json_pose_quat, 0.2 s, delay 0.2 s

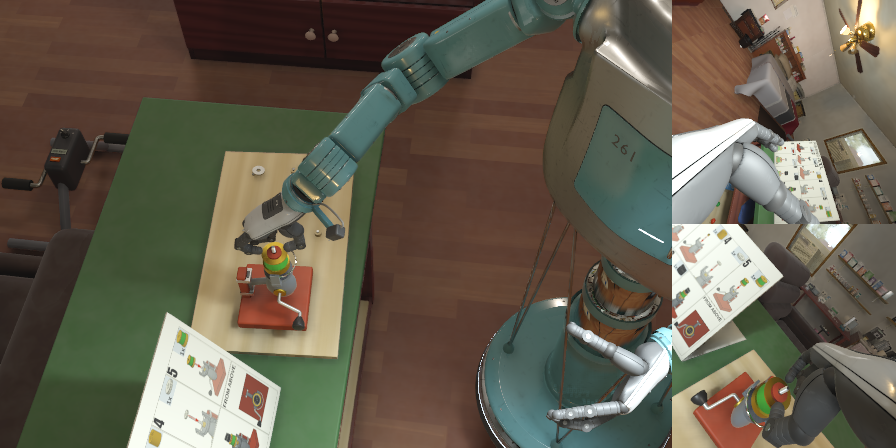R 535 -366 976, 0 0 -100, 83 -55 0, 20, tips 17 22 107, 17 71 107, 6 43 69. L 379 114 1091, 63 -76 17, -76 -54 37, 96, tips 15 12 123, 21 -106 124, 4 -106 125. Camera 854 301 2159, -31 -45 -84, -78 63 -6
{"right": {"position": [0.535, -0.366, 0.976], "rotation": [0.001, 0.881, 0.474, 0.001], "gripper": 0.020, "thumb": [0.017, 0.022, 0.107], "index": [0.017, 0.071, 0.107], "middle": [0.006, 0.043, 0.069]}, "left": {"position": [0.379, 0.114, 1.091], "rotation": [0.451, 0.625, -0.159, 0.617], "gripper": 0.096, "thumb": [0.015, 0.012, 0.123], "index": [0.021, -0.106, 0.124], "middle": [0.004, -0.106, 0.125]}}

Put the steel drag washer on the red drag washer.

{"right": {"position": [0.535, -0.367, 0.984], "thumb": [0.017, 0.023, 0.106], "index": [0.017, 0.072, 0.107], "middle": [0.006, 0.044, 0.074]}, "left": {"rotation": [0.450, 0.625, -0.159, 0.617]}}
